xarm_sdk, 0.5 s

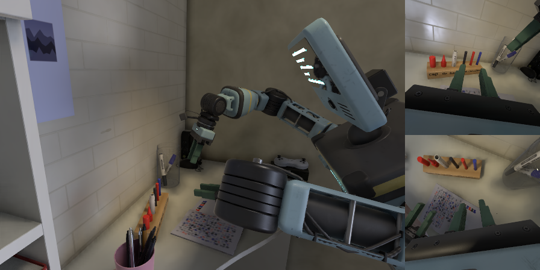R 626 -157 181, 29 19 -94, 51 -86 -1, 28. L 562 -32 129, 96 -25 -14, -25 -97 1, 30. Base. Camera 420 616 496, 21 -94 -27, -97 -23 3
right.set_servo_cartesian([625.6, -157.4, 180.9, -179.4, -20.3, 30.6])
right.set_gripper_position(215)
left.set_servo_cartesian([562.0, -31.9, 129.1, 174.6, -81.8, -9.2])
left.set_gripper_position(233)
base.move(0.0, 0.0, 0.0)

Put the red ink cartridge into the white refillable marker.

right.set_servo_cartesian([624.9, -156.3, 181.7, -179.6, -20.4, 30.7])
left.set_servo_cartesian([561.3, -30.8, 129.6, 174.2, -81.8, -8.7])
base.move(63.9, -40.5, 7.3)
